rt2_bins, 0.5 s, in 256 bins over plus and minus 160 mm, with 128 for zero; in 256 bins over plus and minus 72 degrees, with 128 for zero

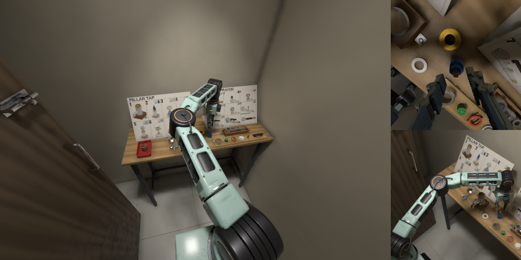R 650 -121 104, -1 0 -100, 87 -49 -1, 40. Base. Camera 1 118 673, 73 -15 -67, -20 -98 0

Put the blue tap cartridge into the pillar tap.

0 128 127 102 128 128 128 181 128 128 128
